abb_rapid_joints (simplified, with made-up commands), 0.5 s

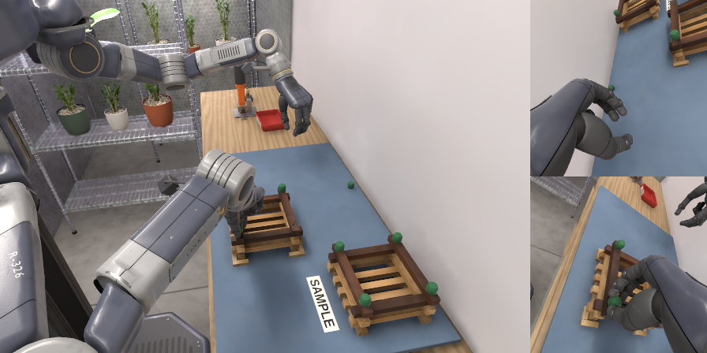R joints 58 67 -94 111 82 -60 -26, 392 -93 104, 0 0 -100, 25 97 0, 10, tips 15 34 125, 23 58 125, 6 59 125, -11 43 56, -22 42 51. L joints 45 68 -63 68 85 -78 -46, 585 226 147, -1 0 -100, -50 86 0, 27, tips 15 -26 125, 24 -68 125, 7 -67 125, -10 -40 66, -21 -39 60. Torso joints 655. Base. Camera 373 -596 586, 13 80 -58, 98 -18 -3
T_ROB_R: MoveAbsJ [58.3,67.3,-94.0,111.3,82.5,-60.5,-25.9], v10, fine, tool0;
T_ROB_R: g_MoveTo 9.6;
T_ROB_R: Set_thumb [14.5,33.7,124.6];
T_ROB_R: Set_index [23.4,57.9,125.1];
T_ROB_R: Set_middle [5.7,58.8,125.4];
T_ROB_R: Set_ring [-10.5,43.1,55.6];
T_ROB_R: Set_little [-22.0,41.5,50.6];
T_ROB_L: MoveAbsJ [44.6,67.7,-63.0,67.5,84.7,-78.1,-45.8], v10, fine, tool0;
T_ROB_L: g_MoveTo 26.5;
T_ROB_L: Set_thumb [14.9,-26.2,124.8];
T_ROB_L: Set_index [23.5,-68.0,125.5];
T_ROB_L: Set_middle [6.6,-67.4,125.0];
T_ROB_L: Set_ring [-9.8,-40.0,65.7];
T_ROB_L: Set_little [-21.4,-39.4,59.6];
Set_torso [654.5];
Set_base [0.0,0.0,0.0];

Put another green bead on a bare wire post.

T_ROB_R: MoveAbsJ [58.2,67.8,-93.2,111.6,83.1,-61.1,-25.5], v20, fine, tool0;
T_ROB_R: g_MoveTo 20.6;
T_ROB_R: Set_thumb [14.8,26.6,124.8];
T_ROB_R: Set_index [23.7,65.0,125.3];
T_ROB_R: Set_middle [5.7,66.0,125.5];
T_ROB_R: Set_ring [-10.6,42.8,56.5];
T_ROB_R: Set_little [-21.6,41.5,50.6];
T_ROB_L: MoveAbsJ [31.4,71.7,-64.0,56.7,82.3,-70.0,-45.0], v200, fine, tool0;
T_ROB_L: g_MoveTo 26.8;
T_ROB_L: Set_thumb [15.2,-25.8,124.6];
T_ROB_L: Set_index [23.5,-68.1,125.5];
T_ROB_L: Set_middle [6.7,-67.5,125.0];
T_ROB_L: Set_ring [-9.8,-39.9,65.7];
T_ROB_L: Set_little [-20.9,-39.5,59.1];
Set_base [0.2,0.1,0.0];
